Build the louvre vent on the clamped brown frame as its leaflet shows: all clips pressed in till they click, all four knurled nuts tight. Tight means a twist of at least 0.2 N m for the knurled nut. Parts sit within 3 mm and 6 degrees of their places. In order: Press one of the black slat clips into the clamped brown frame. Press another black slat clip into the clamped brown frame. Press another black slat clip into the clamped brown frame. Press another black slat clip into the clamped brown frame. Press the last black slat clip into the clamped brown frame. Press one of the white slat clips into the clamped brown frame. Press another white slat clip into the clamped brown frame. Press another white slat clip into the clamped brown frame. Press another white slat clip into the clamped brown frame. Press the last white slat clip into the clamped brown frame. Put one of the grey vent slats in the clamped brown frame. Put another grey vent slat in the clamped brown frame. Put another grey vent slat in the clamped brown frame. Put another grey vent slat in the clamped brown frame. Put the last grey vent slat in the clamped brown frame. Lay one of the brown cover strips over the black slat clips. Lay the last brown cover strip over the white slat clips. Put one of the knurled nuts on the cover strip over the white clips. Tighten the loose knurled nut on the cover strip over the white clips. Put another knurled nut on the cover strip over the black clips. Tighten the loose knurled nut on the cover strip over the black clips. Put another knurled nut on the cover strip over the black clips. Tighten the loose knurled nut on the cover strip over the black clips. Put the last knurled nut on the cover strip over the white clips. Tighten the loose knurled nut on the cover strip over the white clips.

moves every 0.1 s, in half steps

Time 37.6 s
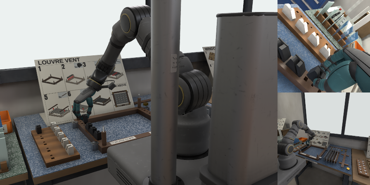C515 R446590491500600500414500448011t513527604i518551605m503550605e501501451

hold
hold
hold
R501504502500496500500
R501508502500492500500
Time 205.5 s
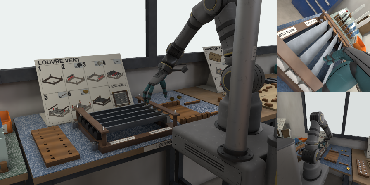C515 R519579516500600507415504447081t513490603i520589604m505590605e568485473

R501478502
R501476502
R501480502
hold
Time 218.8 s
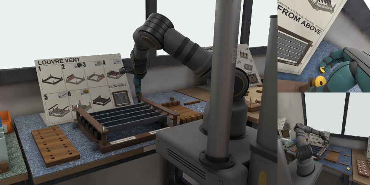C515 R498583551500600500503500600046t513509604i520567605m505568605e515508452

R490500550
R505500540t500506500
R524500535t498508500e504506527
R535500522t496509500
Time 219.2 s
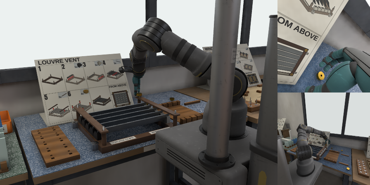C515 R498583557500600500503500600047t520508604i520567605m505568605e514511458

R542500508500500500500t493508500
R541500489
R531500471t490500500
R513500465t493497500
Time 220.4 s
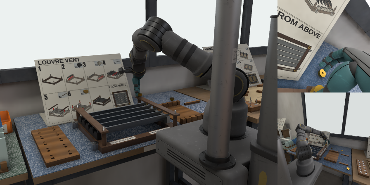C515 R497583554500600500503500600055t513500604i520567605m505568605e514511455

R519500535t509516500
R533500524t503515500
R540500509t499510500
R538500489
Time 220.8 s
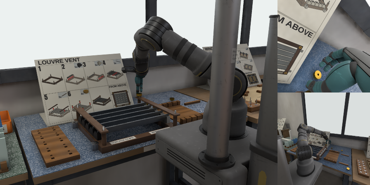C515 R501583558500600500504500600037t522518604i520567605m505568605e515510459

R530502473t495500500
R515502465t493495500
R499502467t491490501
R483502475t492485502
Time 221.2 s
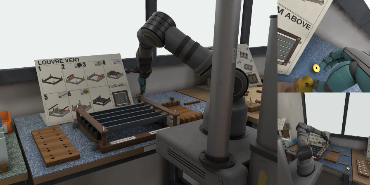C515 R504583554500600500504500600029t514525602i520567605m505568605e516507456

R471502486t496482502
R463502499t500483501
R461502510t506486501
R466502518t510492501
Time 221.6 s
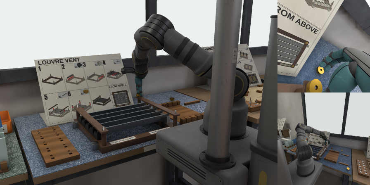C515 R499583553500600500503500600054t502501603i520567605m505568605e515509455

R479500526t514501501
R500500532t514507501
R520500533t508511500e501506523
R535500522t502511500e507496517
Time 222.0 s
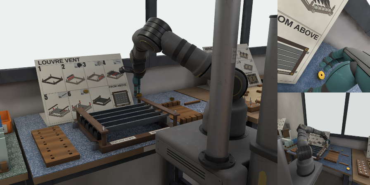C515 R498583557500600500503500600052t521503604i520567605m505568605e514511458

R540500509t499511500e510488508
R539500490t496510500e513478494
R534502475t492506501e511476481
R518502466t489499501
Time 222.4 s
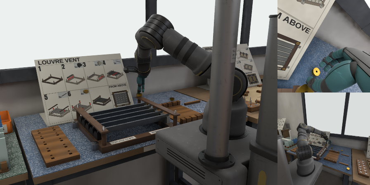C515 R503583556500600501504499600031t525523602i520567605m505568605e515509458

R504504466t488492502
R488504475t488485502
R473506485t488480502
R463506496t493477502
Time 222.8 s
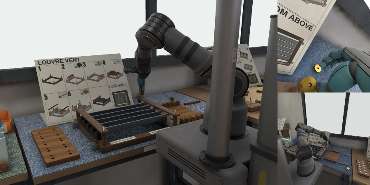C515 R502583553500600500504500600034t504521603i520567605m505568605e515508455

R460504505t499477501
R466504514t504482501
R476502521t511490501
R495500528t515500503
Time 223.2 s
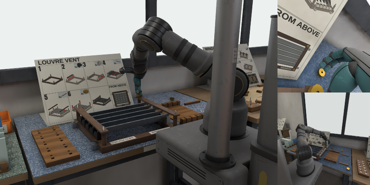C515 R498583554500600500503500600059t496496601i520567605m505568605e514511456

R511500531t519506503
R523500528t521512503
R530502519t523518503
R528502503t522523501
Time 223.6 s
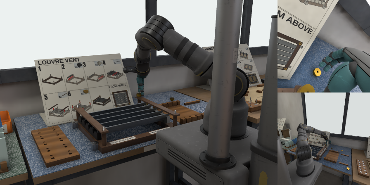C515 R502583557501600500503500600060t503495603i520567605m505568605e515510459

R518502480t522523500
R505502468t519519498
R492502467t514511498
R474502476
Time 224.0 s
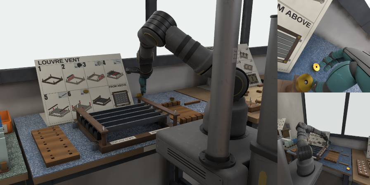C515 R505583553500600500503500600032t516523602i520567605m505568605e517506456

R462502487t510498500
R451502499t511493501
R448502509t514489502
R453502520t518487502
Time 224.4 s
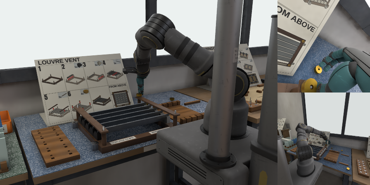C515 R501583554501600500503500600029t505525601i520567605m505568605e515509455

R464504522t522485503
R490504521t521479502
R523500528t499490501
R538500520t490498501e508494516
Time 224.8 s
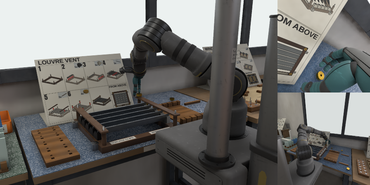C515 R499584558500600500503500600047t525508604i520567605m505568605e514511458

R542500505t489502501e511486505
R538500484t489502500
R531502464t487499500
R511502456t487494500
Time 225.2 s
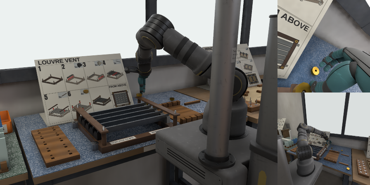C515 R504584556500600500504500600036t514519604i520567605m505568605e516509458

R494502458t490490500
R479500466t495489500
R474498469
R479498476t502496500
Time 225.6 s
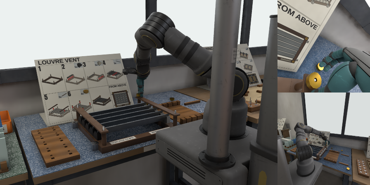C515 R501584550500600500503500600047t507508604i520567605m505568605e515507453

Rt505501500
R495500496t505503500
hold
hold
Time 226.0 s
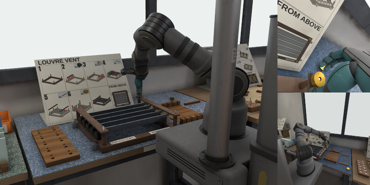C515 R500584549500600500503500600045t512510604i520567605m505568605e515508451

hold
R490498521
R479498541
R479500548
R490500543t501504500
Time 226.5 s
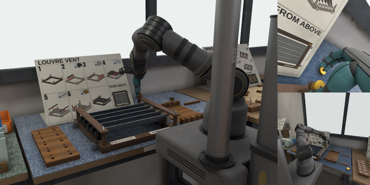C515 R498583552500600500503500600050t512505604i520567605m505568605e514510454

R510500537t501509501
R527500533t499510500
R538500520t497510500
R541500504t493509500
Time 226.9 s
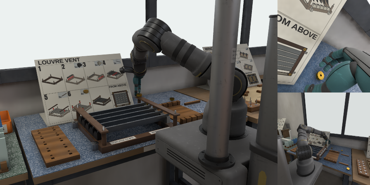C515 R499584558500600500504500600043t520512604i520567605m505568605e514511459

R538500484t491505500
R525500469t492500500
R510500464t494496500
R496502469t496492500
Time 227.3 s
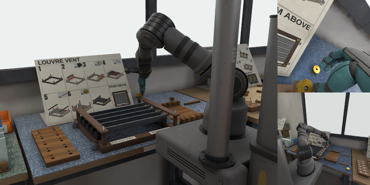C515 R504583555500600500504500600035t510519604i520567605m505568605e516507456

R480502482t499492500
R469500494t502491500
R465500505t505492501
R463500513t508494501e482528505
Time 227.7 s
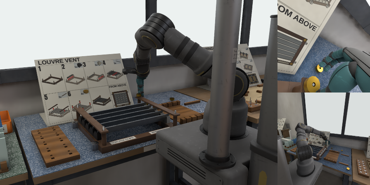C515 R502584553500600500503500600043t502511603i520567605m505568605e515508454

R469500521t512499501
R483500528t516506502
R503498537t516511501
R526500535t509514500
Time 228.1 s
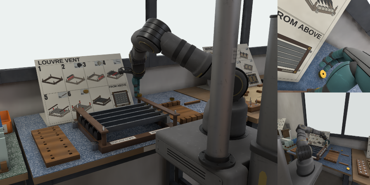C515 R497584556500600500503500600053t517502604i520567605m505568605e513512457

R541498521t502513500
R543498502
R538500481t494506500
R525502466t492500500
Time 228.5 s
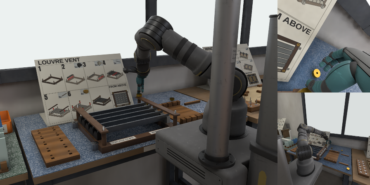C515 R503583558500600500504500600036t523519604i520567605m505568605e515509458

R508502458t490495501
R491502462t491489501
R474504476t495485502
R463502491t499485501
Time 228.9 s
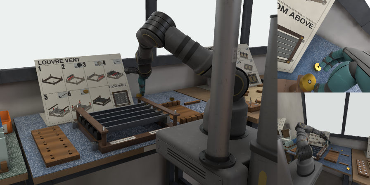C515 R504583553500600500504500600034t509520603i520567605m505568605e516507454

R458502506t503487501
R459502518t508492501
R473500528t511500501
R490500536t511506501
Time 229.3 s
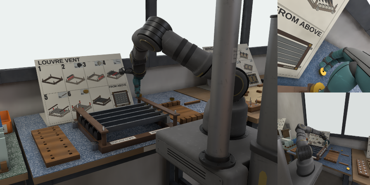C515 R497584553500600500503500600056t510499604i520567605m505568605e513511455

R513500537t507510500
R531500532t503511500
R542498515t499510500
R546498500t496509500
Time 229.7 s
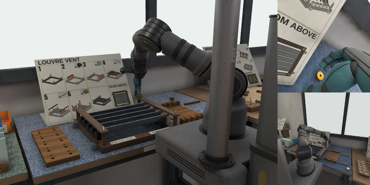C515 R499584558500600500504500600046t523509604i520567605m505568605e514511459

R539500479t494506500e510478483
R526502463t492500501
R505502458t491495501
R490502461t490490501
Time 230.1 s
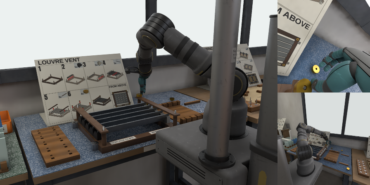C515 R504583555500600500504500600030t516525603i520567605m505568605e516508456

R478502464t492484501
R472498466t496483501
R476486468t500479502
R481476472t503476502
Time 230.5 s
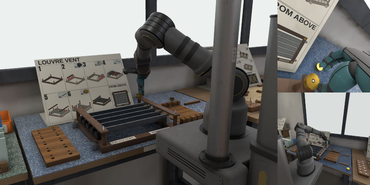C515 R502583551500600500504500600030t503525602i520567605m505568605e515507452

R489474483t507481500
Rt506499500
R502494499t505507500
hold
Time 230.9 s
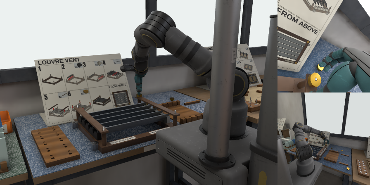C515 R500580548500600500503500600049t511505604i520567605m505568605e515506449

Rt501505500
hold
Ri499501500m500499500
Rt500496501i498507501m499492498
Rt500488501i496514501m499476483
